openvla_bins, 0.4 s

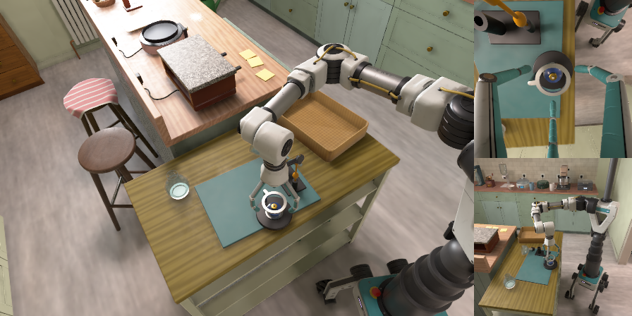R 119 138 971, 9 61 79, -8 79 -61, 104, tips 0 -59 200, 51 29 200, -50 29 200. Base. Camera 955, -9 -61 -78

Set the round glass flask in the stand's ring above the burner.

104 107 112 131 111 133 154 128 128 128 128 128 128 128 128 128 128 128 128
